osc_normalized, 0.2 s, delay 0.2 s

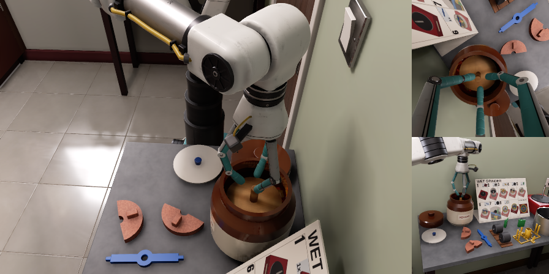R 563 228 197, 1 0 -100, -80 -60 -1, 26, tips 0 -20 199, 16 9 200, -17 10 199. Camera 949 233 703, -68 -16 -72, -22 98 -2

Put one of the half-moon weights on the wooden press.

[0.039, -0.333, -0.103, 0.060, 0.009, 0.260, 0.57, 0.000, 0.000, 0.000, 0.000, 0.000, 0.000, 0.000, 0.000, 0.000]
